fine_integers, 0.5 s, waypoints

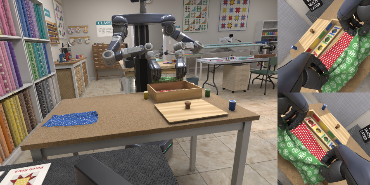R 371 15 111, -10 -3 -99, 96 26 -11, 0, tips 16 44 122, 21 57 125, 4 58 124, -13 55 122, -28 57 109. L 369 184 111, -10 2 -99, -96 26 11, 0, tips 16 -42 123, 21 -56 125, 4 -56 125, -13 -51 122, -28 -53 110. Base. Camera 1534 -301 360, -95 14 -28, 16 99 -5
37087,1530,11076,-18718,-24375,1315,0,1604,4364,12161,2100,5738,12453,403,5789,12437,-1260,5506,12182,-2793,5703,10894,36867,18358,11080,18598,-24427,-1280,0,1619,-4163,12307,2109,-5645,12495,367,-5624,12508,-1263,-5120,12153,-2782,-5296,10961,0,0,0

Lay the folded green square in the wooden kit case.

41667,1532,8328,-18503,-24132,1934,0,1609,4524,12122,2087,5506,12372,402,5774,12434,-1261,5564,12184,-2787,5700,10896,41459,18359,8354,18415,-24189,-1897,0,1613,-4746,12104,2058,-5235,12384,387,-5382,12404,-1263,-5160,12153,-2767,-5382,10962,0,7,1
